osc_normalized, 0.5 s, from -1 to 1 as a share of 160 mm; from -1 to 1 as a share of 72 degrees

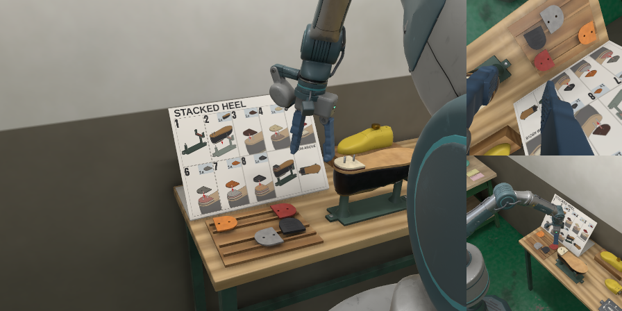R 564 -411 992, 17 6 -98, 92 35 18, 68. Camera 25 214 1345, 71 -57 -41, -63 -77 -4

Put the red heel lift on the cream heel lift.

[0.141, 0.258, -0.582, -0.011, 0.010, 0.570, -0.50]
